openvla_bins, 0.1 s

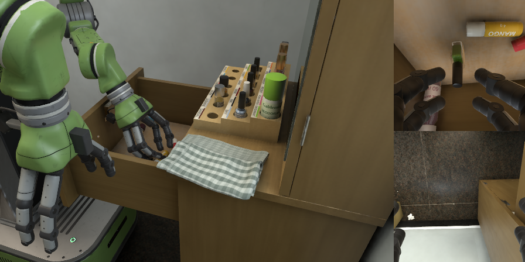R -185 102 465, -1 82 58, 31 -55 78, 126, tips 19 -74 146, 18 74 147, -18 74 146, -18 -74 147. L -95 47 769, 51 82 26, 46 -52 72, 31, tips 19 24 147, 18 -23 147, -18 -24 147, -18 24 147. Base. Camera 564, 1 -82 -57

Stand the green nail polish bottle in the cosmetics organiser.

128 128 128 128 128 128 255 128 128 128 128 128 128 128 128 128 128 128 128 131 128 126 135 120 142 63 128 128 128 128 128 128 128 128 128 128 128 128 128 128 128
